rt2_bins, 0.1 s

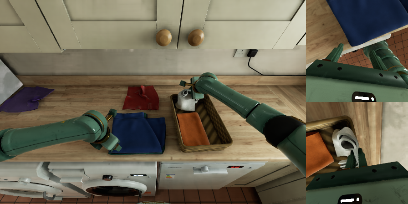R 670 -222 1089, 65 3 -76, 76 4 65, 10. L 357 181 1069, 24 0 -97, -56 -82 -14, 80. Base. Head 0 46. Camera 99 0 1583, 70 0 -72, 0 -100 0

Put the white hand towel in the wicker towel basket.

0 122 128 122 128 128 128 242 128 128 128 128 128 128 71 128 128 128 128 128
